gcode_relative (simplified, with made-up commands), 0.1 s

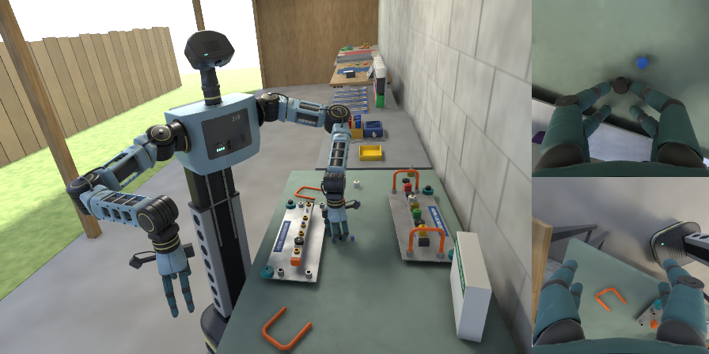R 459 -417 1030, 0 1 -100, -91 42 0, 112, tips 18 -65 131, 19 65 131, -19 65 131, -19 -65 131. L 449 178 859, 0 0 -100, 88 -48 0, 25, tips 19 21 131, 19 -20 131, -19 -21 131, -19 21 131. Base. Camera 1120 -601 1607, -73 54 -43, 63 76 -12

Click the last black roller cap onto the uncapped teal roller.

T2 G91 G1 X0.0 Y0.0 Z0.0 A0.0 B0.0 C0.0 S16.7
T2 M100 (thumb) 0.0 -1.9 0.0
T2 M100 (index) 0.0 2.5 0.0
T2 M100 (middle) 0.0 2.0 0.0
T2 M100 (ring) 0.0 -1.6 0.0
